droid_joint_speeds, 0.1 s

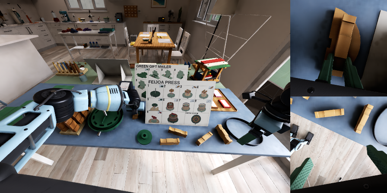R joints 137 73 -113 118 -85 86 0, 420 -376 221, 1 0 -100, 68 -74 1, 110. L joints 103 21 -105 74 -109 62 67, 610 123 31, 26 1 -97, 8 -100 1, 21. Torso joints 433. Base. Camera 182 10 590, 73 9 -67, 12 -99 0

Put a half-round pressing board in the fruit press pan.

[0.00, 0.00, 0.00, 0.01, 0.00, 0.00, 0.00, 0.00, 0.18, 0.13, 0.07, 0.27, 0.07, 0.19, 0.05, 0.92, 0.000, 0.000, 0.000, 0.00]
